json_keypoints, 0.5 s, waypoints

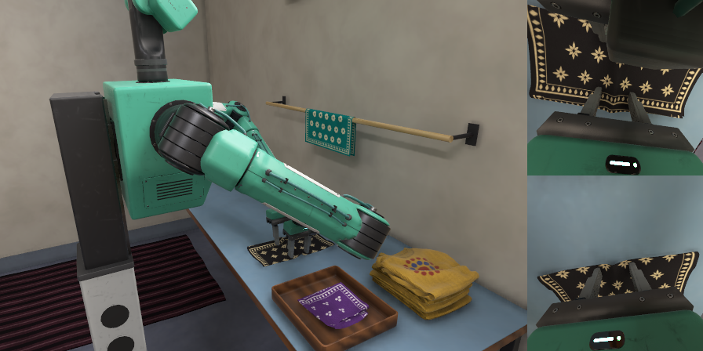R 470 -10 14, 0 12 -99, -100 0 0, 52. L 468 85 14, 0 -13 -99, -100 0 0, 50. Base. Camera -109 -902 637, 43 85 -31, 89 -46 -3
{"right": {"points": [469.6, -24.9, 133.3, 505.8, -10.4, 14.3, 433.7, -10.1, 14.2]}, "left": {"points": [468.8, 100.5, 133.4, 433.5, 85.5, 14.5, 503.4, 85.3, 14.3]}, "base": [0.0, 0.0, 0.000]}

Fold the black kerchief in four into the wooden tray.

{"right": {"points": [470.4, -25.3, 131.4, 501.8, -11.1, 12.1, 437.7, -10.7, 12.5]}, "left": {"points": [468.8, 101.1, 131.6, 435.3, 85.6, 12.9, 500.3, 85.8, 12.3]}}
